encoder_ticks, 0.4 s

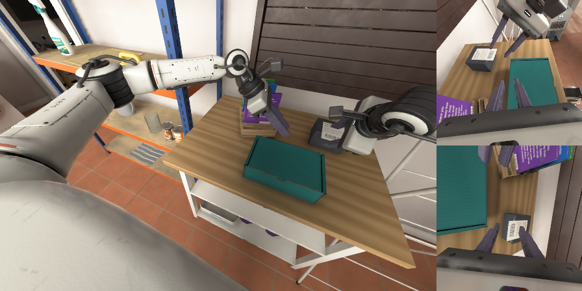R joints 88 36 -85 98 -126 71 -21, 638 -131 125, 66 8 -75, 76 -7 65, 55. L joints 91 34 -88 82 -65 53 -38, 580 16 139, 18 -68 -71, -97 -22 -3, 27. Torso joints 261. Base. Camera 142 37 451, 62 32 -72, 46 -89 0
3050,2458,1083,3168,615,2861,1810,55,3085,2439,1041,2981,1303,2656,1617,27,261,0,0,2048

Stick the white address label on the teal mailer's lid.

3023,2450,1034,3159,438,2845,1871,55,3033,2371,1107,2806,1409,2784,1393,27,261,0,0,2048
